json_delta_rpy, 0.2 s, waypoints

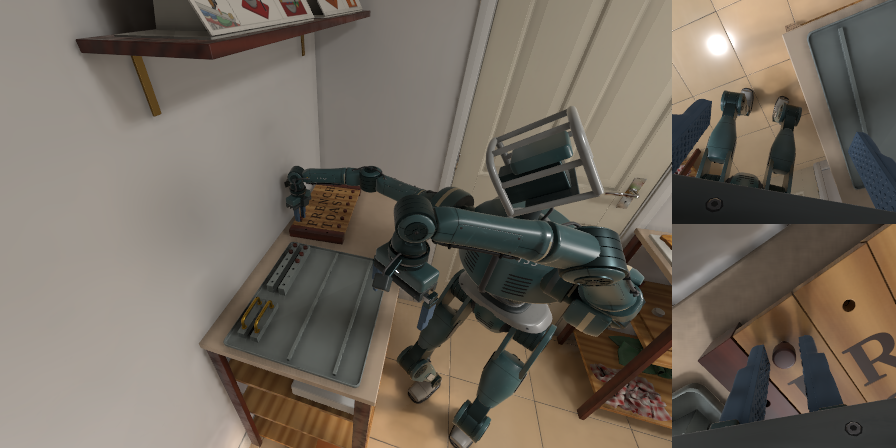R 273 -769 62, 0 -1 -100, -96 -27 0, 25. L 480 -34 359, 0 0 -100, 0 -100 0, 110. Base. Camera 814 199 854, -48 -63 -60, -79 61 -1

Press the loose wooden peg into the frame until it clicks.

{"right": {"position": {"x": 0.0, "y": 0.0, "z": 8.0}, "rotation": {"roll": 0.4, "pitch": 0.0, "yaw": 0.8}}, "left": {"position": {"x": -0.2, "y": -0.2, "z": 0.4}}, "base": {"forward": -0.2, "left": 0.0, "turn_left": 0.0}}
